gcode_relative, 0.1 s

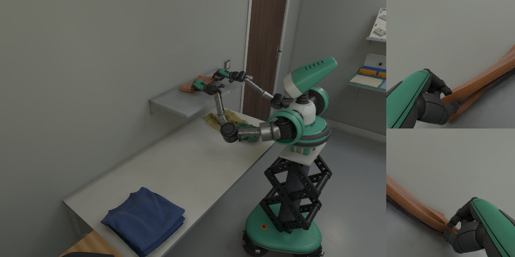R 749 -127 384, 72 6 -69, 68 7 73, 0, tips 16 43 123, 15 60 126, 7 45 62, -10 43 56, -22 42 51. L 747 118 386, 73 -8 -68, -68 8 -73, 0, tips 18 -43 123, 17 -61 126, 7 -45 63, -10 -43 56, -22 -42 51. Base. Camera -398 1482 1170, 55 -65 -53, -77 -64 -2

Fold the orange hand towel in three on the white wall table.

T1 G91 G1 X-3.1 Y0.7 Z-0.3
T2 G91 G1 X-2.7 Y-0.2 Z-0.1 A-0.3 B0.3 C0.0 S0.0
